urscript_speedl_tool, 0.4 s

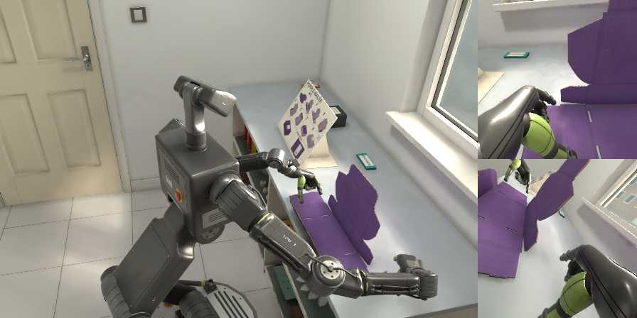R 538 1099 928, 3 95 30, 15 -30 94, 72, tips 15 -12 123, 15 106 124, 6 43 75, -10 40 66, -21 39 60. L 307 1094 1332, 28 85 -44, -84 0 -54, 60, tips 15 4 125, 15 -98 125, 6 -44 73, -10 -40 65, -22 -40 58. Base. Camera 1905, 1 56 83, 100 -1 0

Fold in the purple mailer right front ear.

speedl(in_tool([0.001, 0.000, -0.001, 0.00, 0.00, 0.00]), a=5) # right
rq_move(63) # right
set_thumb([0.000, 0.000, 0.000]) # right
set_index([0.000, 0.000, 0.000]) # right
set_middle([0.000, 0.000, 0.000]) # right
set_ring([0.000, 0.000, 0.000]) # right
set_little([0.000, 0.000, 0.000]) # right
speedl(in_tool([0.068, 0.022, -0.008, -0.21, -0.21, 0.86]), a=5) # left
rq_move(134) # left
set_thumb([0.000, -0.035, 0.005]) # left
set_index([0.000, 0.037, 0.005]) # left
set_middle([0.000, 0.000, -0.005]) # left
set_ring([0.000, 0.000, -0.005]) # left
set_little([0.002, 0.000, -0.003]) # left
set_base([0.000, 0.000, 0.000])
